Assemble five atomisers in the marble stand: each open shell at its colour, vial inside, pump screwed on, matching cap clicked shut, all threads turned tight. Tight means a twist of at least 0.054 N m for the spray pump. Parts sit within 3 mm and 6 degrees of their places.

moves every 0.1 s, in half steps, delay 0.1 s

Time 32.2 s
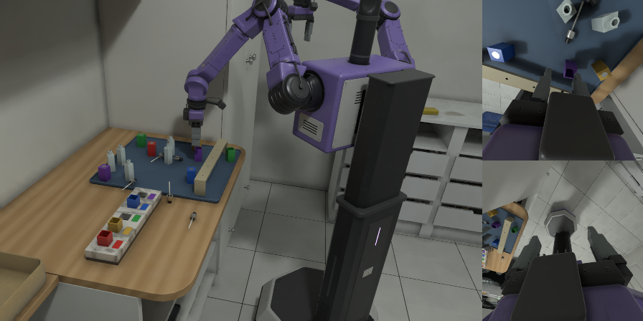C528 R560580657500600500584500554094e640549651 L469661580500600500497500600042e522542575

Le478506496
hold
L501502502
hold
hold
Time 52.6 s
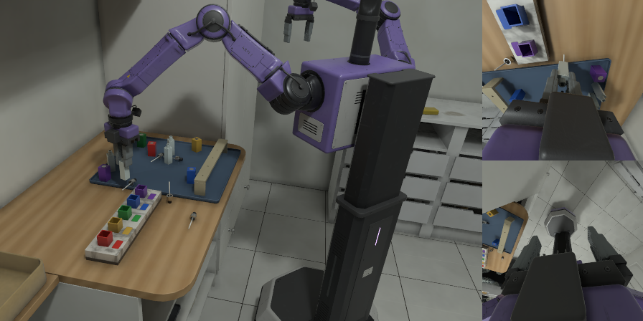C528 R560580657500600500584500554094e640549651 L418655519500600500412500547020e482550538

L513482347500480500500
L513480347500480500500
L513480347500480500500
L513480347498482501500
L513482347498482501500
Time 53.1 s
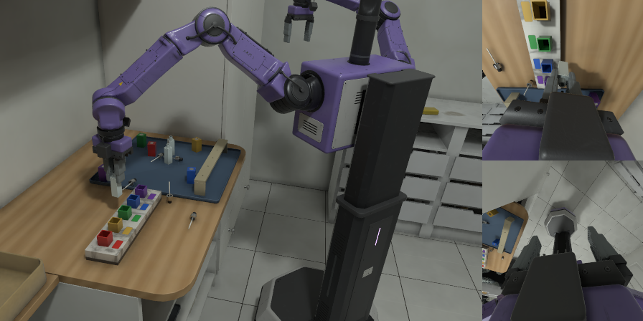C528 R560580657500600500584500554094e640550651 L420651485500600501406500533020e481551521

L513482347498480501500e485534440
L513482347498480501500e483544440
L513484351498480501500e479556446
L510506381498486501500e480558450
L508526417498490501500
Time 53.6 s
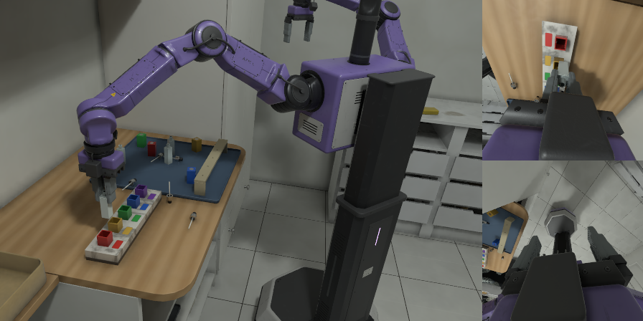C528 R560580657500600500584500554094e640550651 L422648455500600501402500521020e478559508

L504532455
hold
hold
L502500499500500500500
hold
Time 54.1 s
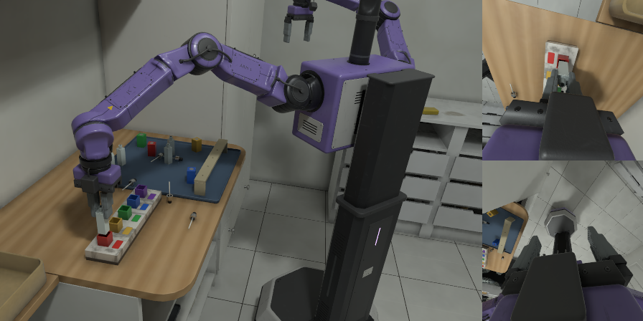C528 R560580657500600500584500554094e640549651 L423652450500600500402500519020e476564505

hold
hold
L501502502
L501506502500498500500
L501508502
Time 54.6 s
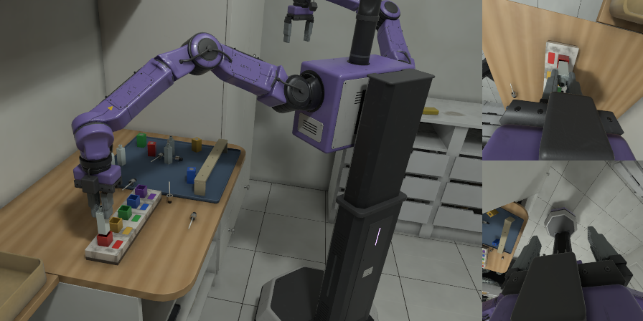C528 R560580657500600500584500554094e640549651 L423653450500600500402500518020e476564505

L502510499
L500512500
L500514500
L500514500
L500514500
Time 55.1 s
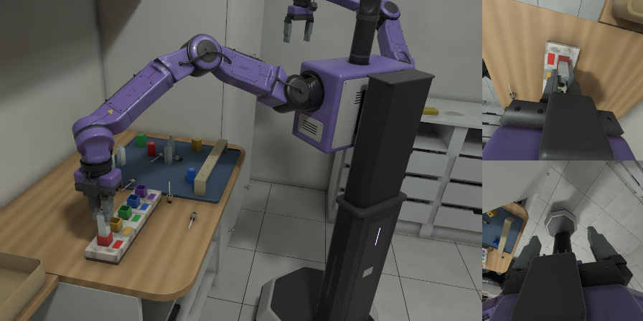C528 R560580657500600500584500554094e640549651 L423655450500600500402500518020e476565505

L500514500
L500514500
L502516499
L502516499
L502516499
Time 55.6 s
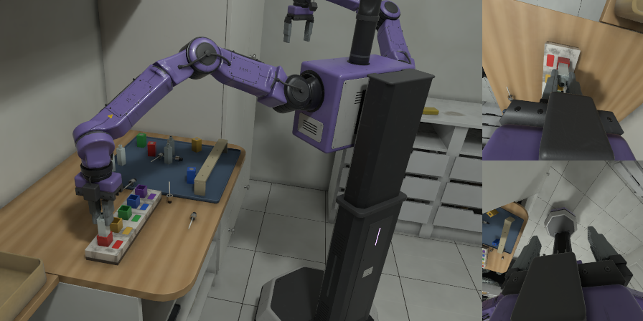C528 R560580657500600500584500554094e640549651 L423658450500600500402500518020e475567504

L500514500
L501514502
L501514502
L501514502
L500514500
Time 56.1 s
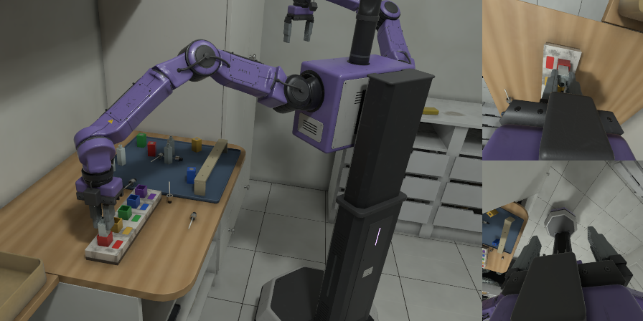C528 R560580657500600500584500554094e640549651 L423661450500600500402500518020e475568504

L500514500
L500516500
L500516500
L500514500
L500514500
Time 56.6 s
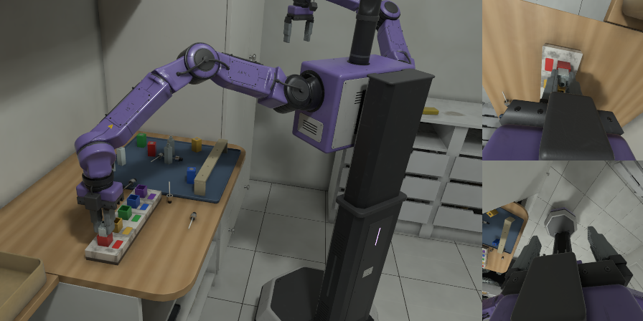C528 R560580657500600500584500554094e640549651 L423665450500600500402500518020e475570503

hold
hold
hold
L500502500500500500511
hold
hold
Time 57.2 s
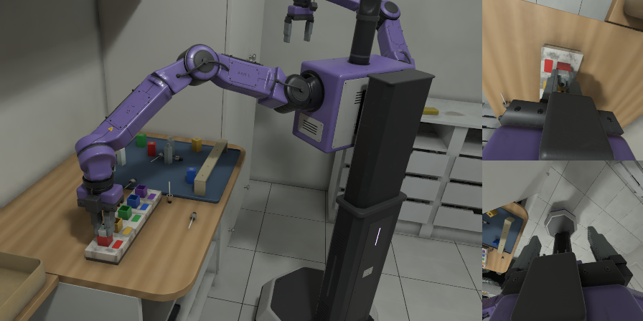C528 R560580657500600500584500554094e640549651 L423666450500600500402500518032e474571503

hold
L500496500
L501476502
L501450504
L496422524500502500500
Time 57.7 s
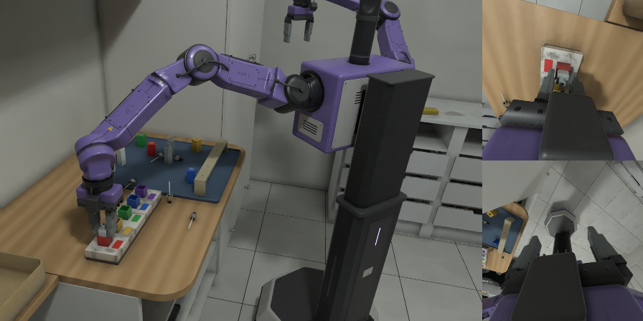C528 R560580657500600500584500554094e640549651 L423664450500600500402500518031e475569503

L491410550500504500503
L485428589500506500500
L479458620502508499500
L475486640502510499500
L472498647501512498500
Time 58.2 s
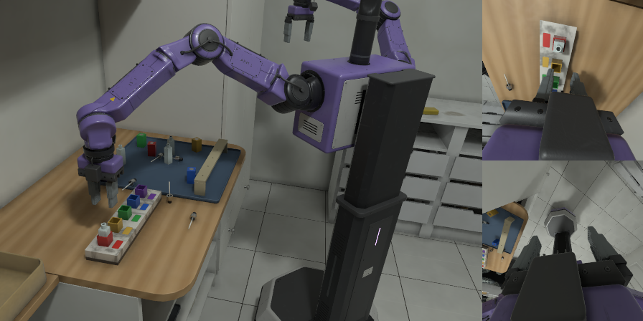C528 R560580657500600500584500554094e640549651 L420651464500600500402500521034e477559512

L473502649500512500500
L473502649500512500500
L475502650500512500500
L473500651502512499500e507494579
L473500651502510499500
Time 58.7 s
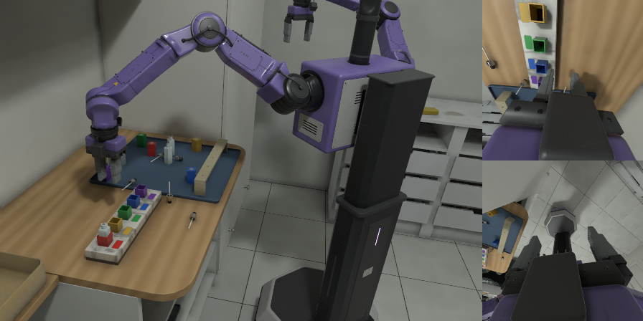C528 R560580657500600500584500554094e640549651 L415652496500600500404500530034e478554531

L473502649502510499500
L473502649500510500500
L473502649500512500500
L473502649500512500500
L473502649502512499500
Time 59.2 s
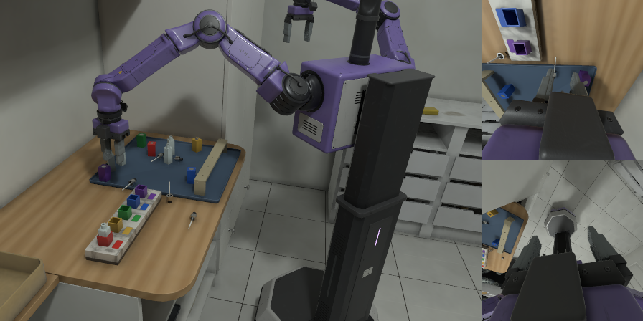C528 R560580657500600500584500554094e640549651 L409652526500600499407500537034e480555545

L473502649502512499500
L473502649502512499500
L473502649500512500500
L476504646500510500500
L481520617501508502500
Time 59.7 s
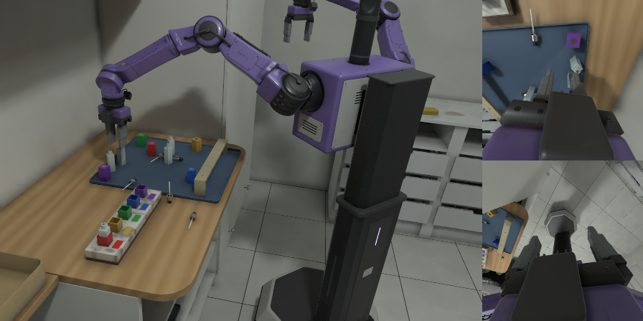C528 R560580657500600500584500554094e640549651 L404652555501600499410501544034e480562555

L488538582
L493540541
L497526518502502499500
hold
hold
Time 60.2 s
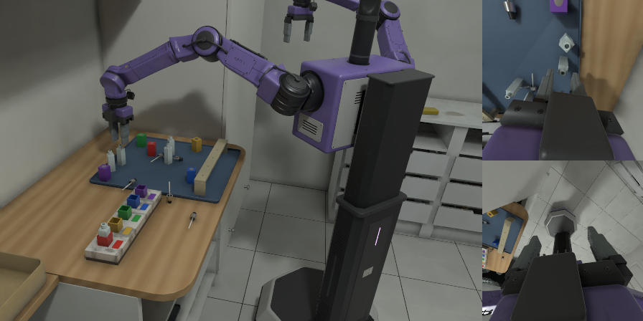C528 R560580657500600500584500554094e640550651 L403658566500600500411500546034e479568559

hold
hold
L500520500500498500500
L498538499500494500500e494528510
L500554500e493536510
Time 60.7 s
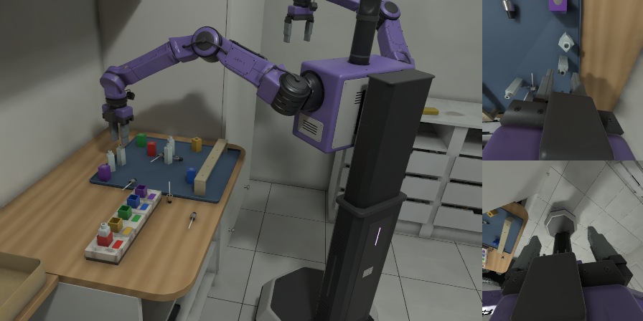C528 R560580657500600500584500554094e640550651 L403660566500600500411500546034e478570559

L499556498
L500540500
hold
L500506500
L502500499501500502480
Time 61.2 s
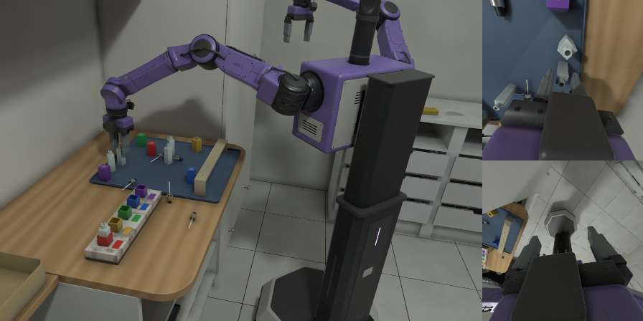C528 R560580657500600500584500554094e640550651 L402667566500600500410500544034e477575560

hold
L500500500
L500500500500500500500
L500496500
L500474500500500500493
L499444498
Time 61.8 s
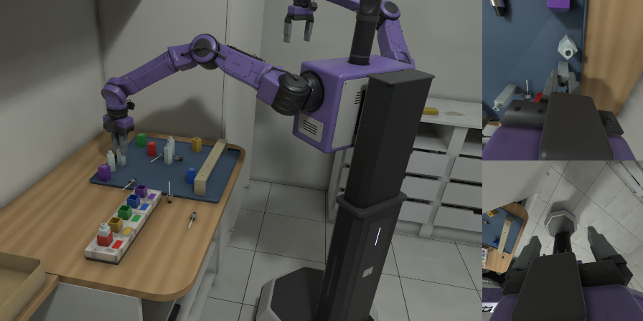C528 R560580657500600500584500554094e640550651 L402667566500600500410500544021e477574560

L503406487
L510384468500498500500
L517390433500494500500
L526414399499492498500
L530446369499490498500e520434459
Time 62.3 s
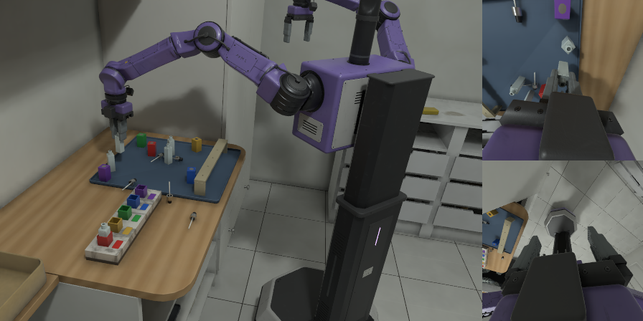C528 R560580657500600500584500554094e640550651 L404649560499600500410499543021e482560556

L535468355499490498500
L535480351499488498500
L535484351499488498500
L535484351498488501500
L535484351498488501500
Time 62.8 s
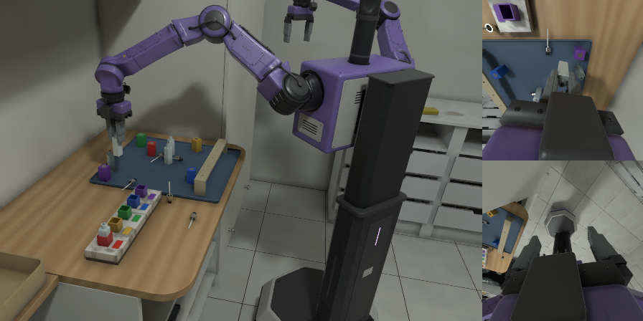C528 R560580657500600500584500554094e640549651 L410643532500600501407500536021e484550545

L537484351498488501500
L537484351500488500500
L537484351499490498500e500490440
L535484351499490498500
L535484351498490499500
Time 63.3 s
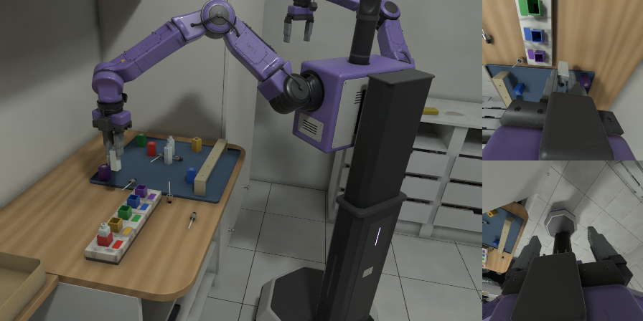C528 R560580657500600500584500554094e640550651 L417640502500600501404500528021e484546533

L535484351498488501500
L536486353498488501500
L535496357500488500500
L529528382500490500500
L521564411
